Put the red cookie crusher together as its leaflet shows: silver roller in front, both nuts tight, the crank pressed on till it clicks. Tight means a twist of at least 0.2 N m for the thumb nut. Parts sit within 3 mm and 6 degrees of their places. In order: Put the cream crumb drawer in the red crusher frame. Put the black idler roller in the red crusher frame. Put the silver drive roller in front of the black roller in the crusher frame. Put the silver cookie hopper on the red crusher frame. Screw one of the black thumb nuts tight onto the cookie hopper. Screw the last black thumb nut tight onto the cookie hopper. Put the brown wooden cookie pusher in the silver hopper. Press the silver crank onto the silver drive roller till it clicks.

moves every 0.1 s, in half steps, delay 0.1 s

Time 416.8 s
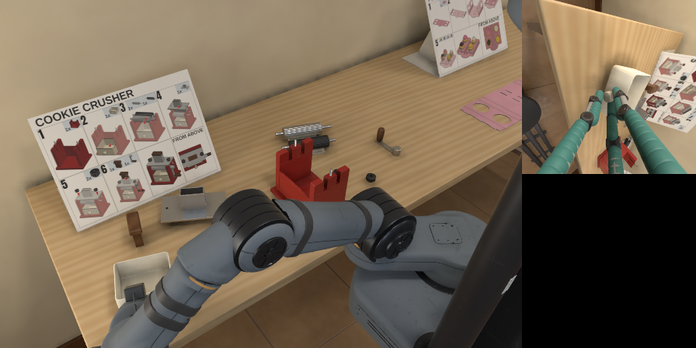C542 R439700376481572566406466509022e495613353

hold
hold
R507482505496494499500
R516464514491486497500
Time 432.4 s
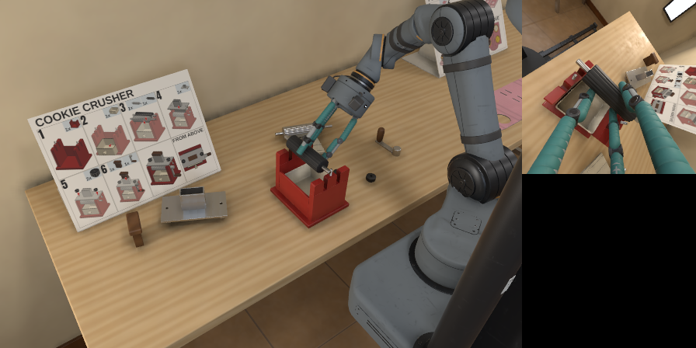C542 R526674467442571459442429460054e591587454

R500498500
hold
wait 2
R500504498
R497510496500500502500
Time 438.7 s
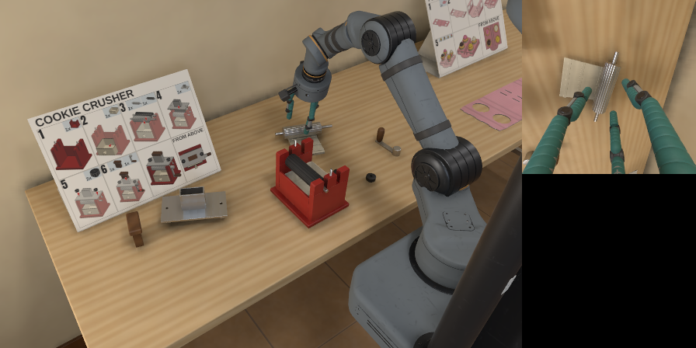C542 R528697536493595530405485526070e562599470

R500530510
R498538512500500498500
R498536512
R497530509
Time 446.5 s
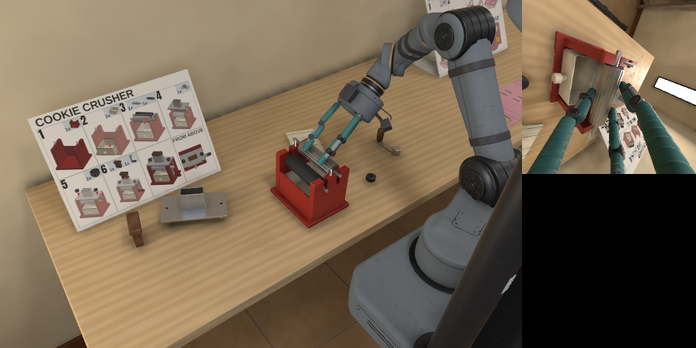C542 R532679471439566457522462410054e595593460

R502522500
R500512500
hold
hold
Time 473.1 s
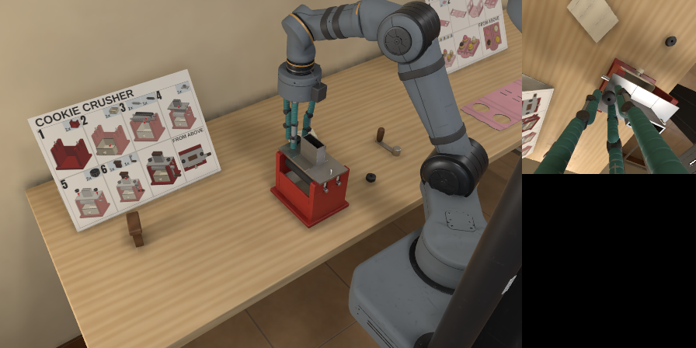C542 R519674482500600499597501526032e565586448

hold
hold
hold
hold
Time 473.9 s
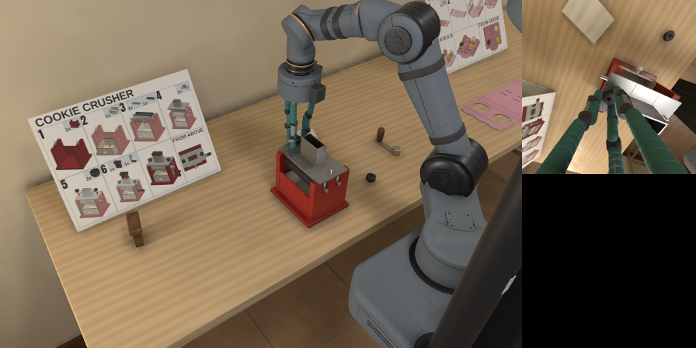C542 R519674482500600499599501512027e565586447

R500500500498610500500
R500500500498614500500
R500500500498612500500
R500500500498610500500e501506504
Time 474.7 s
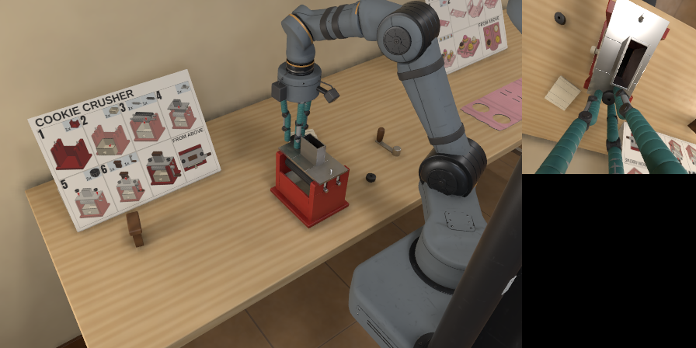C542 R519674482500600499504499400027e564586447

R500500500500612500500
R500500500500610500500
R500500502498612500500
R500500502498612500500
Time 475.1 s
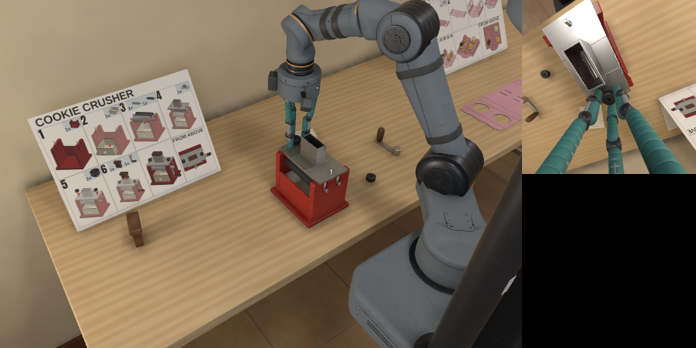C542 R519674482500600499429499430027e564586447

R500500500500612500500e502502502
R500500500500610500500
R500500502500610500500
R500500502500612500500
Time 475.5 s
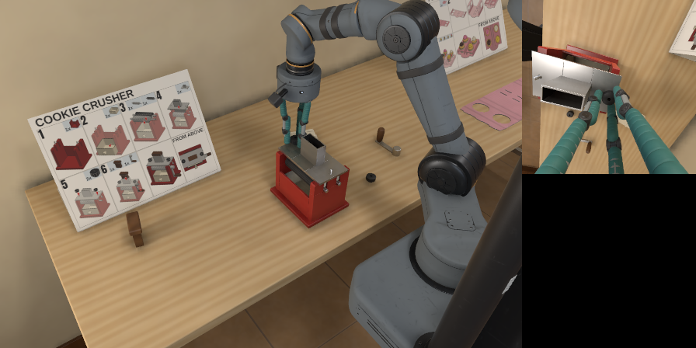C542 R519674482500600499400500505027e564586448

R500500500500612500500
R500500500500614500500
R500500500498612500500
R500500500498612500500
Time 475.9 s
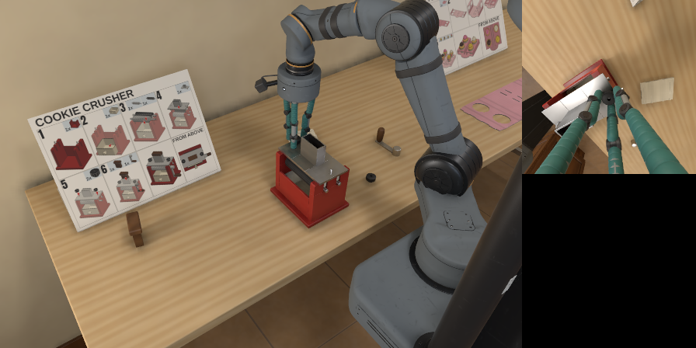C542 R519674482500600499437500578027e563585447

R500500500500612500500
R500500500500612500500e502502500
R500500500498612500500
R500500500498612500500
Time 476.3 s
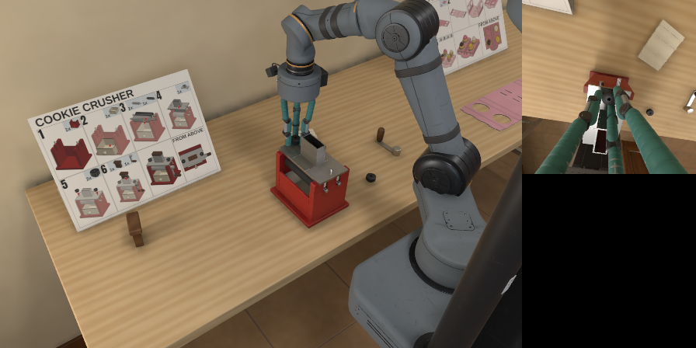C542 R519674482500600499515501599027e563585447

R500500500500612500500
R500500500500588498500
R500500500498542500500
hold
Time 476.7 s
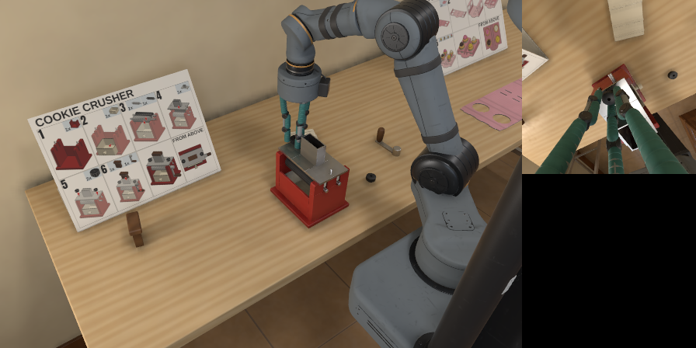C542 R519674482500600499575501566027e563584447

R500500500500500500500
hold
hold
R500500500500500500515
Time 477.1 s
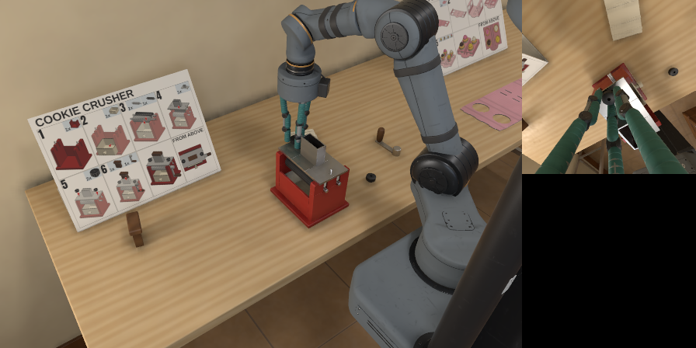C542 R519674482500600499576501566027e563584447

R500500500500500500506
hold
hold
R500500500500476500500
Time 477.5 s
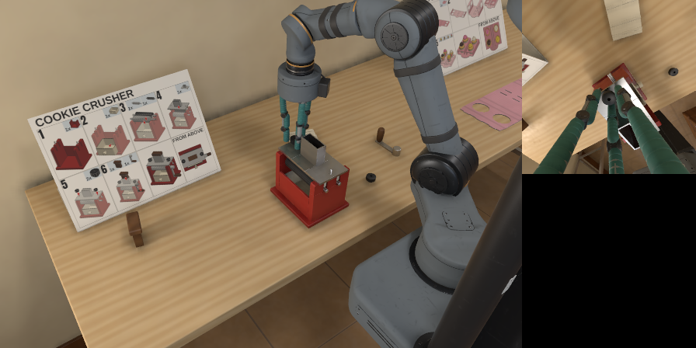C542 R519674482500600499576501566033e563584447

R500500500500432500500
R500500500502400500500
R500500500502388500500
R500500500500388500500
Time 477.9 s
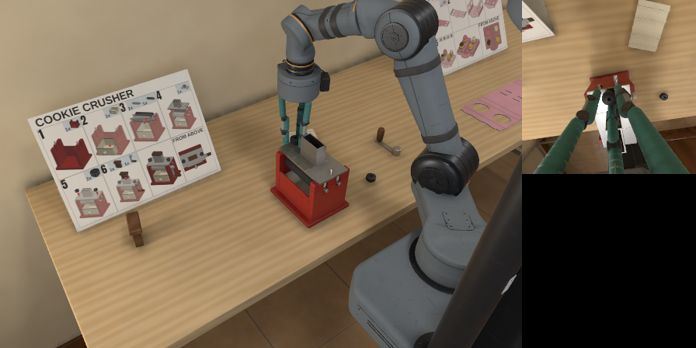C542 R519674482500600499531501595033e563584447

R500500502500388500500
R500500502500388500500
R500500500500390500500
R500500500500390502500e507506503
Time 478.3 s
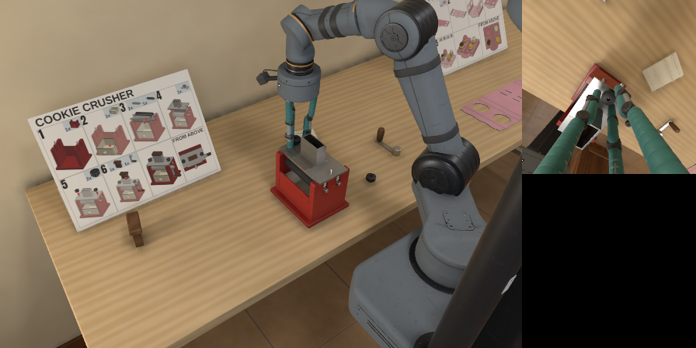C542 R519674483500600499450501587033e563585447

R500500500500390502500
R502500500502388500500
R498500500502388500500
R498500500500388500500
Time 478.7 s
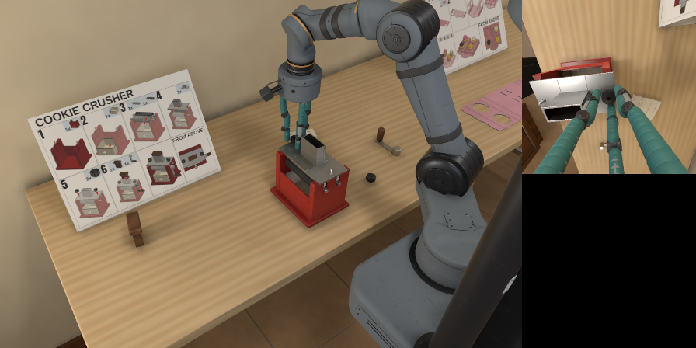C542 R519674482500600500403500522033e564585447

R500500500500388500500
R500500500500388500500
R500500500500388500500
R500500500500388500500
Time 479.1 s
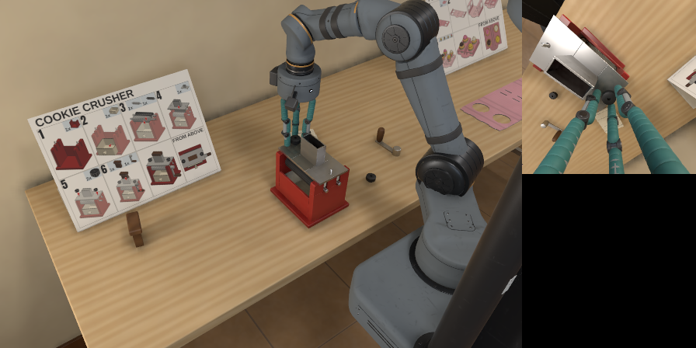C542 R519674482500600499418499443033e564586447

R500500500500390500500
R500500500502390500500
R500500500502388500500
R500500498500388500500e505508503
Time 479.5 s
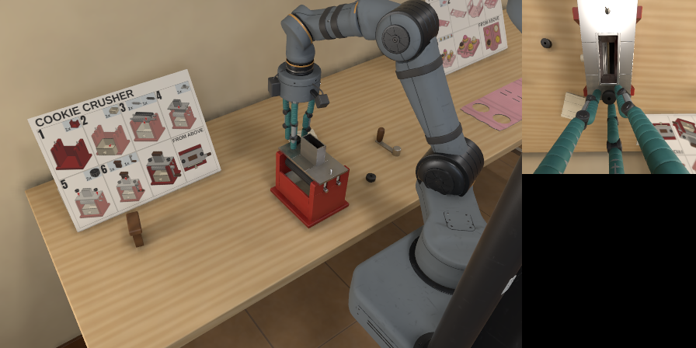C542 R518674482500600500487500401033e564586447

R500500500500388500500
R502500502500388500500
R500500500500388500500
R498500498502388500500
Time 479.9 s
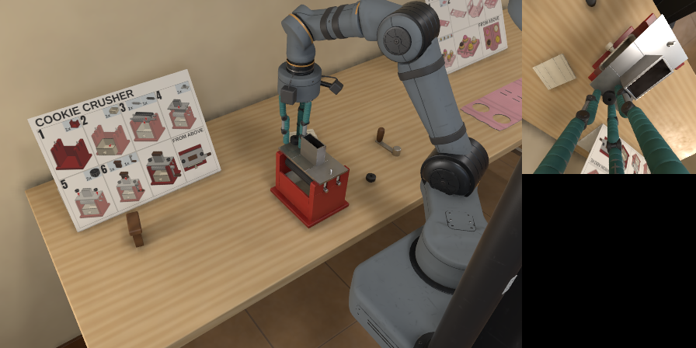C542 R519674483500600499564499423033e564587448

R500500498502386500500
R502500500500412500500
R500500500500458500500
R500500500500490500500
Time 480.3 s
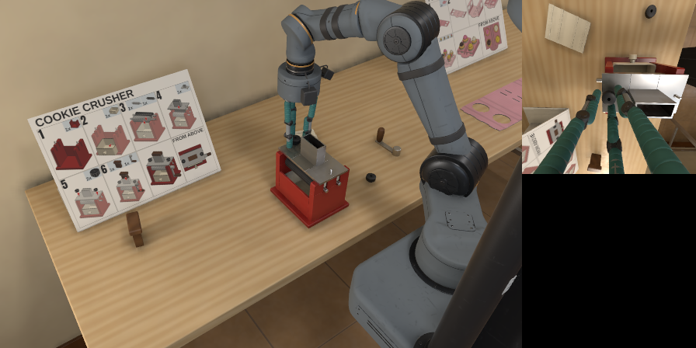C542 R519674482500600499598500483033e564586448

hold
R500500500500500500491
hold
hold
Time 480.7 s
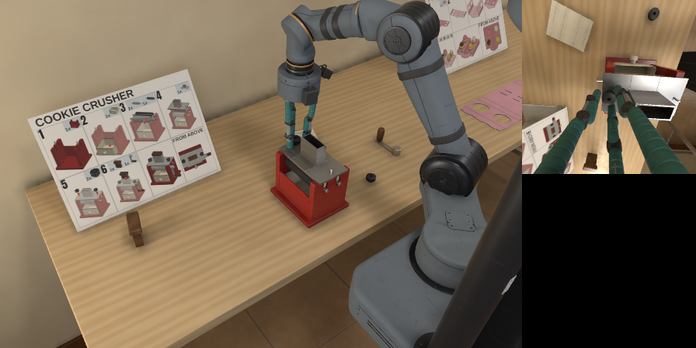C542 R519674482500600499599500484030e564586448

hold
R500500500500526500500
R500500500500570500500
R500500500500600500500
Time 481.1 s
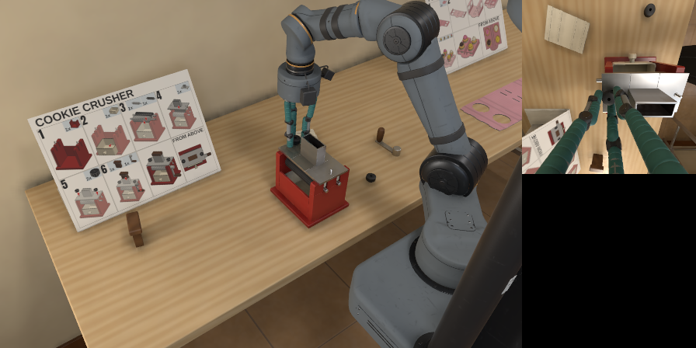C542 R519674482500600499596500470026e564586448

R500500500498610500500
R500500500498614500500
R498500500498612500500e500504502
R498500500500612500500
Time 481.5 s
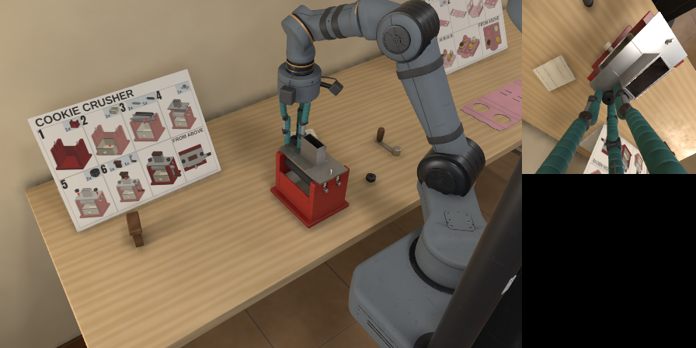C542 R519674482500600499544499410026e564586447

R498500500500612500500
R498500500498612500500
R500500502498612500500
R500500502498612500500
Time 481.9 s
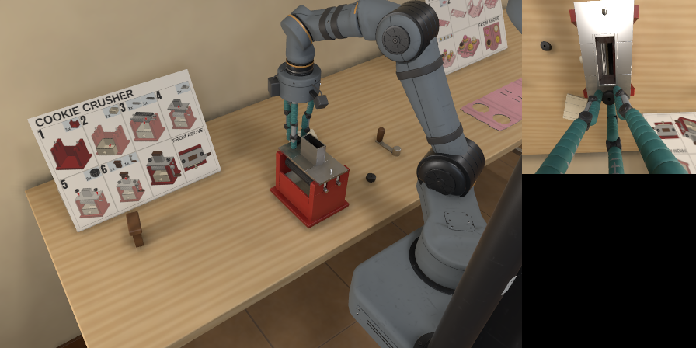C542 R519674482500600499463499407026e564586447

R500500502500612500500
R500500500500612500500e504502501
R500500500500612500500
R500500502500612500500
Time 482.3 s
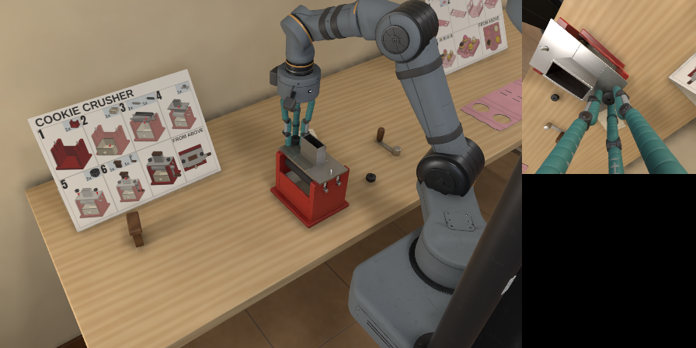C542 R519674482500600499407500465026e564586448

R500500502500614500500
R500500502500612500500
R500500502500612502500
R500500500500610500500
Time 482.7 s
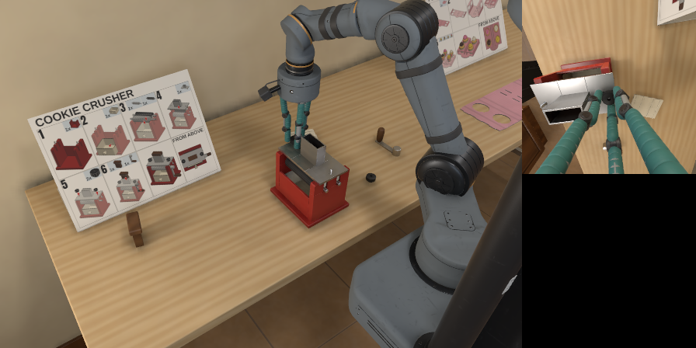C542 R519674482500600499411501546026e563585448

R500500500500612500500
R500500500498612500500
R500500500498612500500e502504502
R500500500500612500500
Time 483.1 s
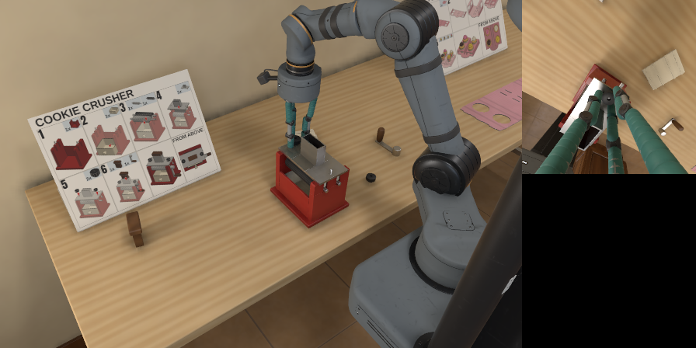C542 R519674482500600499474501596026e563585447

R500500500500612500500
R500500500500614500500
R500500500498612500500
R500500500498588500500
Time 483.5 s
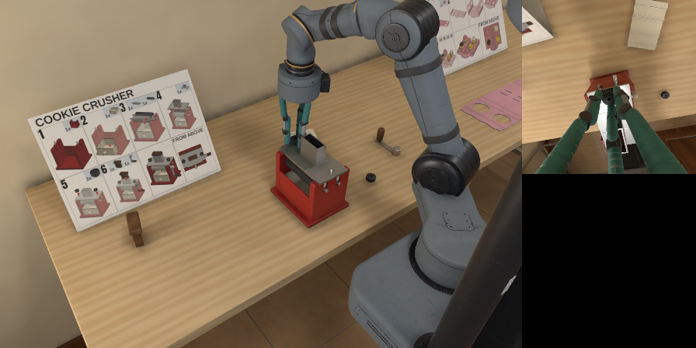C542 R519674482500600500553501585026e563585447

R500500500500544498500
hold
R500500500500500500500
hold
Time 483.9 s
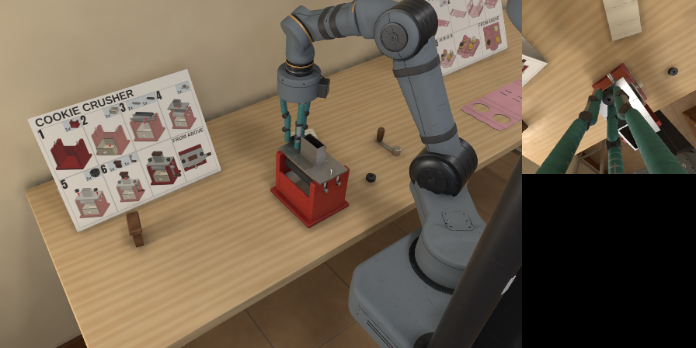C542 R519674482500600499576500565026e563584447

hold
R500500500500500500506
hold
hold
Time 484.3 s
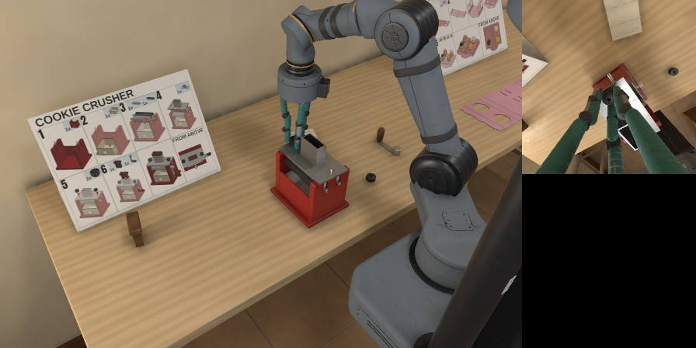C542 R519674482500600499576501565028e563584447

hold
R500500500500474500500
R500500500500430500500
R500500500500400500500
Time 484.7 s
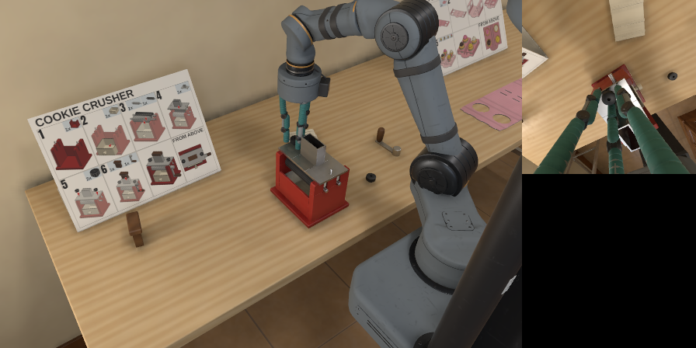C542 R519674482500600499566501575032e563584447

R500500500500390500500
R500500500502388500500
R500500500502388500500
R500500500500388500500e507508505
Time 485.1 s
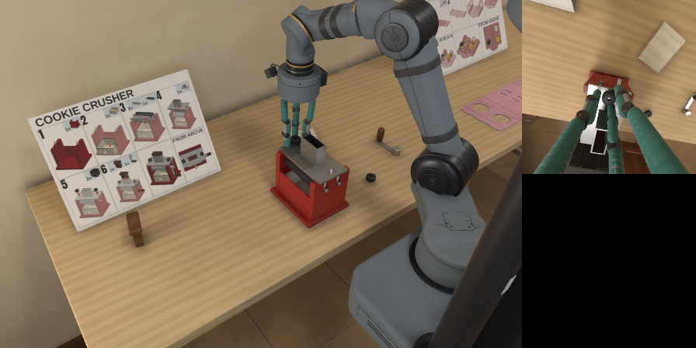C542 R519674482500600500490500600032e563585447

R500500502500388500500
R502500502500388500500
R500500500500390500500
R498502500500390500500
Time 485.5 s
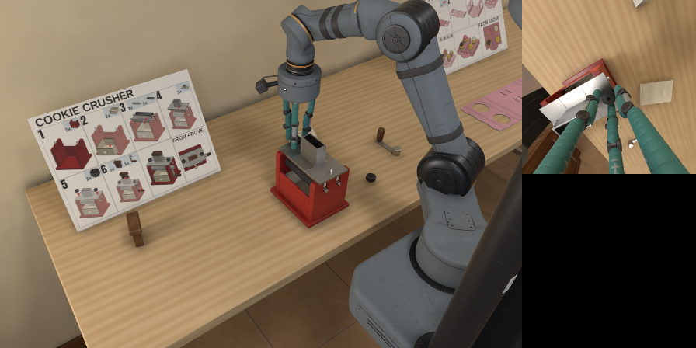C542 R519674482500600499420501560032e564586448

R500500500500388502500
R500500502500388502500
R500500500500388500500
R500500500500388500500
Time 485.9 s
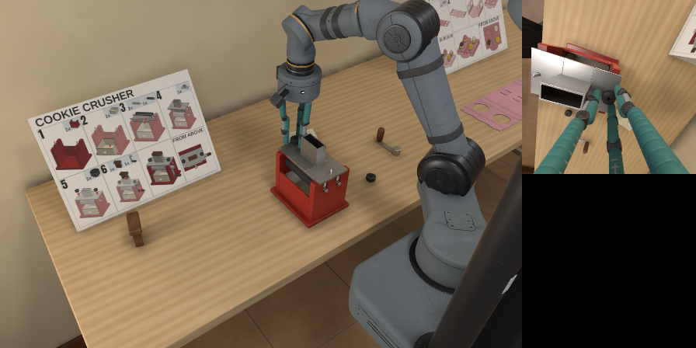C542 R519674483499600499402499481032e564586448

R500500500502388500500
R500500500502388500500
R500500498500388500500
R498500498500390500500
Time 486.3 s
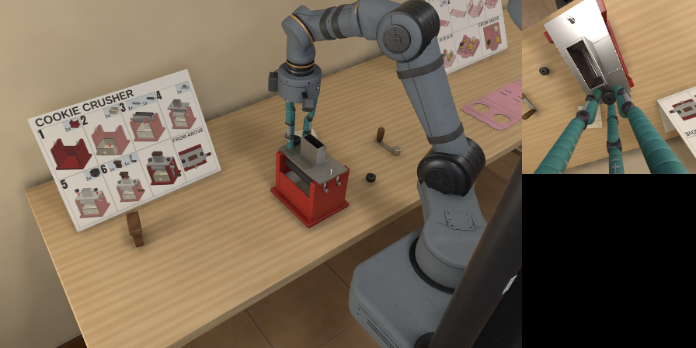C542 R519674482500600499448499414032e564586447

R500500500500390500500
R500500500502388500500
R500500500502388500500e502508502
R500500500502388500500
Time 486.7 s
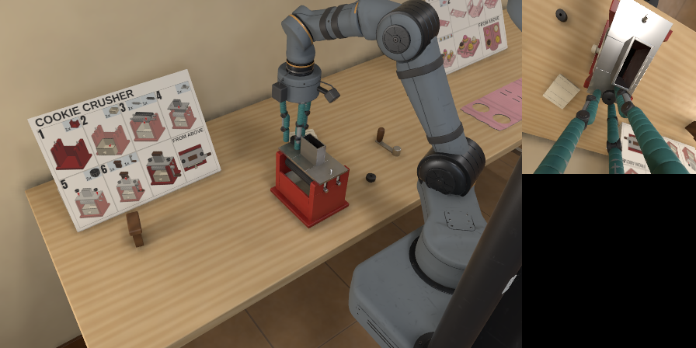C542 R518674482499600499528500404032e564586448

R502500500500388500500
R500500500500388500500
R500500500502390500500
R500500500502414500500
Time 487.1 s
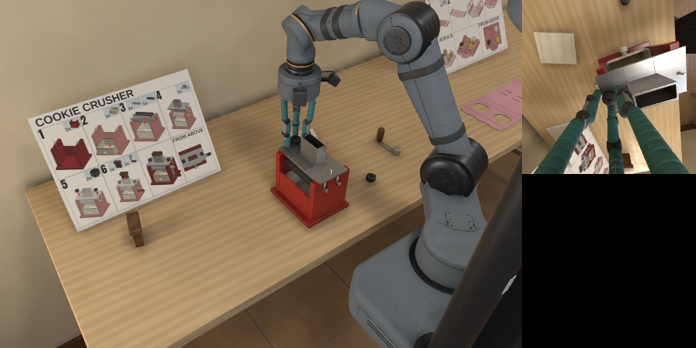C542 R519674482499600499590500457032e564587448

R500500500500458500500
hold
hold
R500500500500500500491
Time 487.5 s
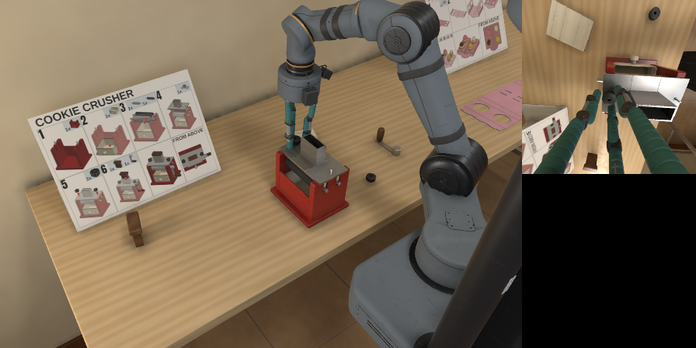C542 R519674482500600499599500484032e564586448

hold
hold
hold
R500500500500526500500
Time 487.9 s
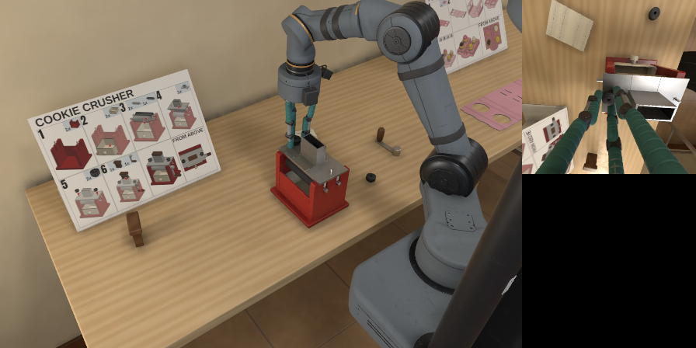C542 R519674482500600499599500484027e564586448

R500500500500570500500
R500500500500600500500
R500500500500610500500
R498500500498612500500
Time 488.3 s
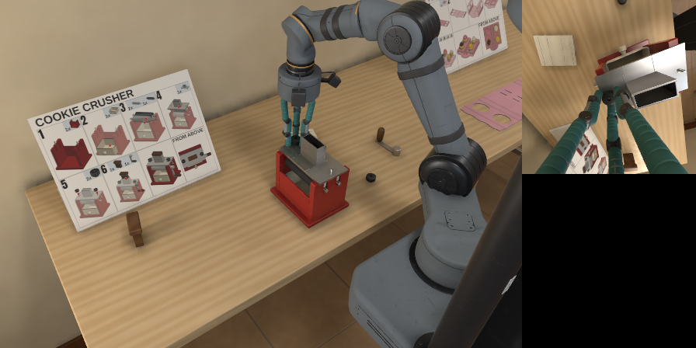C542 R519674482499600500577500436027e564586447

R498500500498612500500e499506504
R498500500498612500500
R500500500498610500500
R500500500498612500500
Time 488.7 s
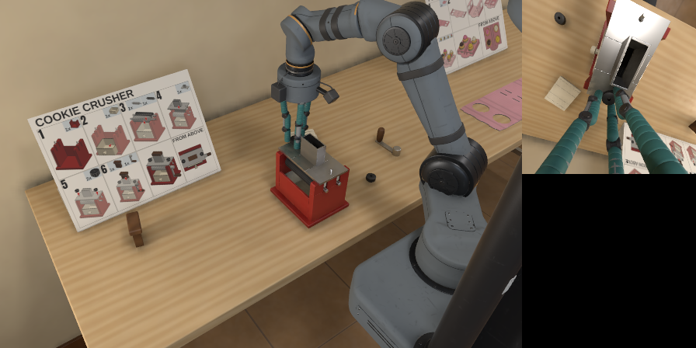C542 R519675482500600499504499400027e564587448

R500500500500612500500
R500500500500612500500
R500500500500612500500
R500500502498612500500
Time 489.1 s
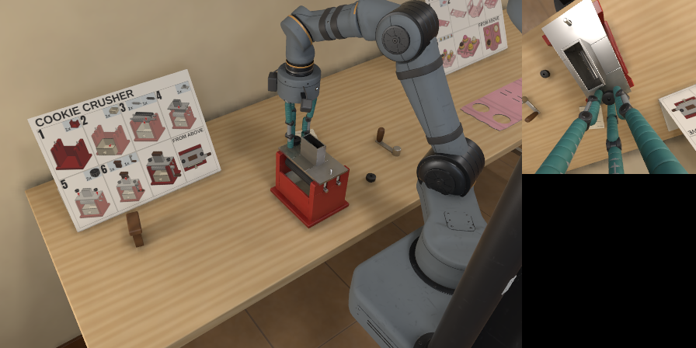C542 R519675482500600499429500430026e564586447

R500500502498612502500
R500500502500612500500e504502501
R500500500500612500500
R500500502500612500500
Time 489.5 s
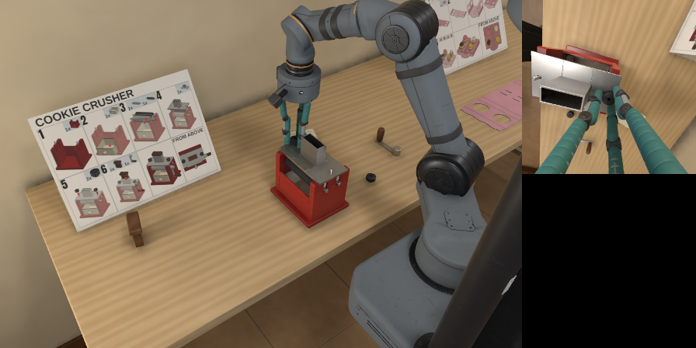C542 R519675482500600499400500505026e564586448

R500500502500612500500
R500500502500612500500
R500500502500612500500
R500500500500612500500
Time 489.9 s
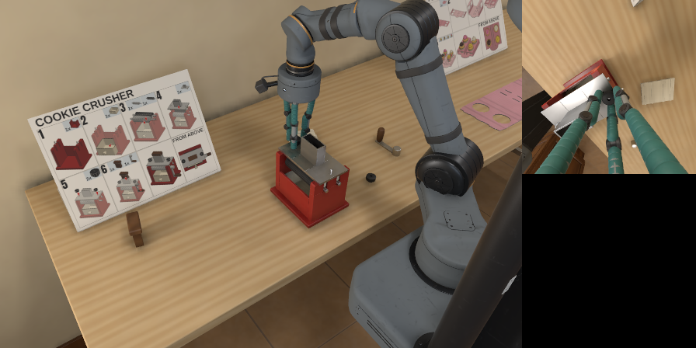C542 R519675482500600499437500577026e564585447

R500500500500612500500
R500500500498612500500e500504502
R500500500498612500500
R500500500498612500500
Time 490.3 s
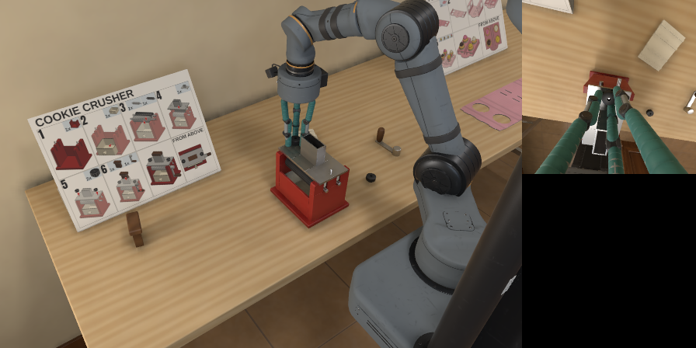C542 R519675482500600499514501599026e563585447

R500500500500612500500
R500500500500588498500
R500500500500544498500
hold
